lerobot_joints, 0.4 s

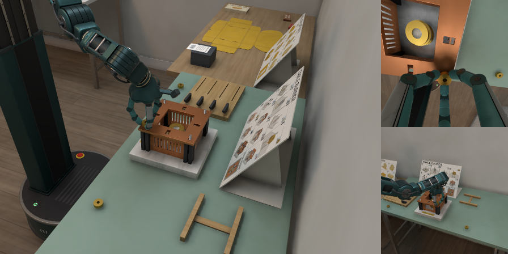R joints 31 47 46 39 -98 85, 567 -209 146, 0 -1 -100, -36 -93 1, 22, tips 0 -19 152, 16 9 152, -17 10 152. Torso joints 811. Base. Camera 933 -936 768, -23 75 -62, 94 33 5
{"j1.pos": 30.6, "j2.pos": 47.1, "j3.pos": 45.8, "j4.pos": 39.3, "j5.pos": -98.0, "j6.pos": 84.7, "grip.pos": 15, "thumb_x.pos": 0.0, "thumb_y.pos": -19.0, "thumb_z.pos": 151.9, "index_x.pos": 16.4, "index_y.pos": 9.5, "index_z.pos": 152.5, "middle_x.pos": -16.8, "middle_y.pos": 9.7, "middle_z.pos": 152.3, "t1.pos": 811.4, "forward.pos": 0.0, "left.pos": 0.0, "turn_left.pos": 0.0}

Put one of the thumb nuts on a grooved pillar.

{"j1.pos": 30.6, "j2.pos": 41.3, "j3.pos": 57.3, "j4.pos": 39.1, "j5.pos": -92.0, "j6.pos": 101.2, "grip.pos": 5, "thumb_x.pos": 0.0, "thumb_y.pos": -14.9, "thumb_z.pos": 150.3, "index_x.pos": 9.0, "index_y.pos": 7.0, "index_z.pos": 149.5, "middle_x.pos": -10.2, "middle_y.pos": 6.1, "middle_z.pos": 149.3, "t1.pos": 811.3, "forward.pos": 0.1, "left.pos": 0.0, "turn_left.pos": 0.0}
